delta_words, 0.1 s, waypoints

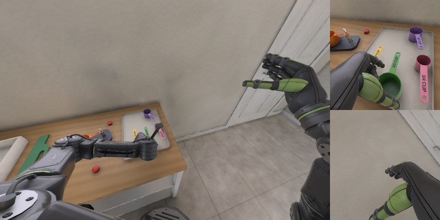R 260 125 299, -65 2 76, 70 -35 62, 96, tips 15 -12 123, 21 106 124, 4 106 125, -13 107 122, -28 104 102. L -93 559 357, 26 88 40, 84 0 -55, 58, tips 15 4 125, 15 -95 126, 6 -44 74, -10 -41 65, -21 -39 59. Base. Camera 638, 0 67 74, 100 0 0

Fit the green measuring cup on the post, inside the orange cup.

R right 1 tipaway 0 L down 19 cw 1 close 15t500488501i500511501m500500497r500500497l500500497 B499500500
